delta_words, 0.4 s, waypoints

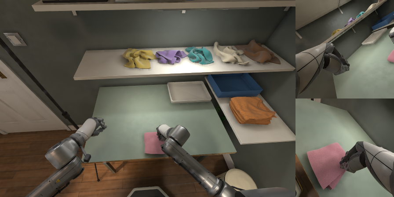R 88 775 328, 3 100 -7, -48 7 87, 0, tips 18 46 134, 26 55 136, 6 54 135, -11 55 131. L -238 622 328, 18 87 46, -32 50 -81, 0, tips 17 -44 134, 24 -53 135, 6 -53 134, -12 -55 131. Base. Camera 1623, 0 76 65, 100 0 0

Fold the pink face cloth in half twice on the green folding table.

R down 18 tipaway 0 open 1t501509496i497492497m500496498r500496500 L right 0 open 1t501493497i500502499m500501500 B500500500
